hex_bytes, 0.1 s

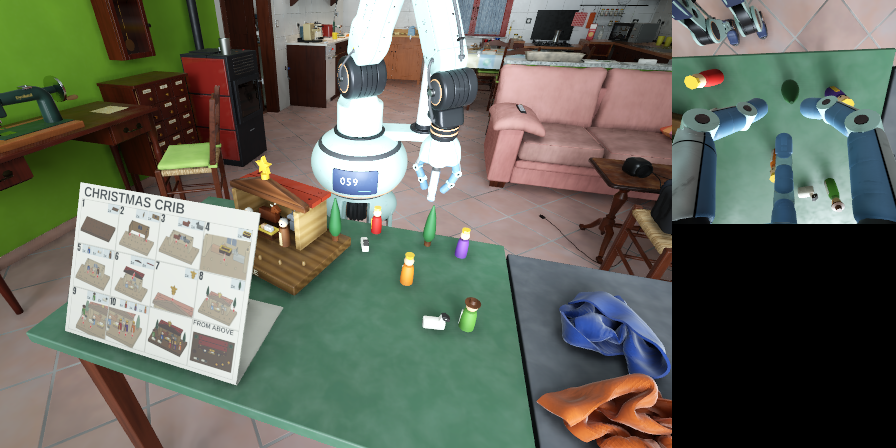R 243 387 767, 5 98 20, 65 12 -75, 36, tips 0 -26 147, 23 13 147, -23 13 147. Base. Camera 559, 0 54 84, 100 0 0

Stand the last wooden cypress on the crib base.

80781785E7FD7FD7F4BEF800800800800800800800800800800800800
